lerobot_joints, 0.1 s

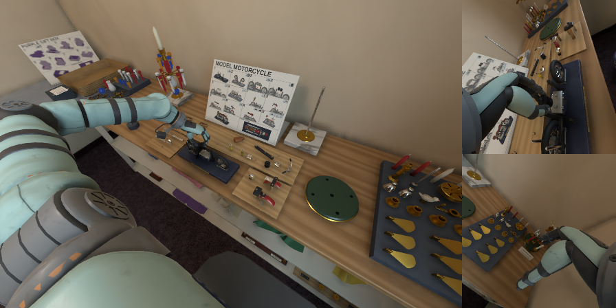R joints -18 90 56 114 123 -101 52, 376 -455 1149, 0 0 -100, 100 0 0, 81, tips 13 -10 103, 18 89 104, 3 90 105. L joints 23 95 -37 98 141 -49 -49, 425 424 889, 1 0 -100, -61 80 -1, 16, tips 13 -26 104, 20 -55 106, 5 -53 105. Torso joints 244. Base. Head 33 44. Camera 123 44 1365, 51 39 -76, 54 -84 -7
{"right_j1.pos": -17.9, "right_j2.pos": 90.3, "right_j3.pos": 56.1, "right_j4.pos": 113.8, "right_j5.pos": 123.4, "right_j6.pos": -100.8, "right_j7.pos": 51.8, "right_grip.pos": 100, "right_thumb_x.pos": 12.6, "right_thumb_y.pos": -10.3, "right_thumb_z.pos": 103.3, "right_index_x.pos": 17.8, "right_index_y.pos": 89.0, "right_index_z.pos": 104.3, "right_middle_x.pos": 3.4, "right_middle_y.pos": 89.6, "right_middle_z.pos": 105.3, "left_j1.pos": 23.0, "left_j2.pos": 95.0, "left_j3.pos": -37.4, "left_j4.pos": 98.3, "left_j5.pos": 140.6, "left_j6.pos": -49.3, "left_j7.pos": -49.1, "left_grip.pos": 20, "left_thumb_x.pos": 12.9, "left_thumb_y.pos": -25.6, "left_thumb_z.pos": 104.2, "left_index_x.pos": 19.8, "left_index_y.pos": -55.2, "left_index_z.pos": 105.5, "left_middle_x.pos": 5.0, "left_middle_y.pos": -53.5, "left_middle_z.pos": 105.1, "t1.pos": 243.7, "forward.pos": 0.0, "left.pos": 0.0, "turn_left.pos": 0.0, "pan.pos": 32.9, "tilt.pos": 44.1}

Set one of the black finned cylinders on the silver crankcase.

{"right_j1.pos": -17.9, "right_j2.pos": 90.3, "right_j3.pos": 56.5, "right_j4.pos": 113.8, "right_j5.pos": 123.6, "right_j6.pos": -101.1, "right_j7.pos": 52.0, "right_grip.pos": 100, "right_thumb_x.pos": 12.6, "right_thumb_y.pos": -10.3, "right_thumb_z.pos": 103.3, "right_index_x.pos": 17.8, "right_index_y.pos": 89.0, "right_index_z.pos": 104.3, "right_middle_x.pos": 3.4, "right_middle_y.pos": 89.6, "right_middle_z.pos": 105.3, "left_j1.pos": 24.1, "left_j2.pos": 93.5, "left_j3.pos": -40.4, "left_j4.pos": 97.3, "left_j5.pos": 140.0, "left_j6.pos": -47.2, "left_j7.pos": -50.9, "left_grip.pos": 2, "left_thumb_x.pos": 13.6, "left_thumb_y.pos": -30.0, "left_thumb_z.pos": 103.1, "left_index_x.pos": 19.3, "left_index_y.pos": -51.4, "left_index_z.pos": 104.6, "left_middle_x.pos": 5.0, "left_middle_y.pos": -52.2, "left_middle_z.pos": 104.7, "t1.pos": 242.7, "forward.pos": 0.0, "left.pos": 0.2, "turn_left.pos": 0.0, "pan.pos": 32.8, "tilt.pos": 44.0}
